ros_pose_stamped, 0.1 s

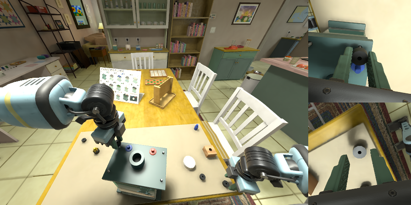R 280 -356 57, 0 0 -100, -97 26 0, 36. L 403 118 244, 0 0 -100, 93 -36 0, 25. Base. Camera 173 -8 618, 78 -7 -62, -9 -100 0
right_pose: {position: {x: 0.2800, y: -0.3564, z: 0.0567}, orientation: {x: 0.609, y: -0.793, z: 0.000, w: 0.001}}
right_gripper: {position: 0.0358}
left_pose: {position: {x: 0.4031, y: 0.1176, z: 0.2437}, orientation: {x: 0.824, y: 0.567, z: 0.001, w: 0.001}}
left_gripper: {position: 0.0247}
base: {forward: 0.0000, left: 0.0000, turn_left: 0.000}

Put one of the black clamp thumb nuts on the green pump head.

right_pose: {position: {x: 0.2800, y: -0.3564, z: 0.0566}, orientation: {x: 0.609, y: -0.793, z: 0.000, w: 0.001}}
left_pose: {position: {x: 0.4031, y: 0.1176, z: 0.2367}, orientation: {x: 0.824, y: 0.567, z: 0.001, w: 0.001}}
left_gripper: {position: 0.0000}
base: {forward: -0.0001, left: -0.0001, turn_left: 0.000}
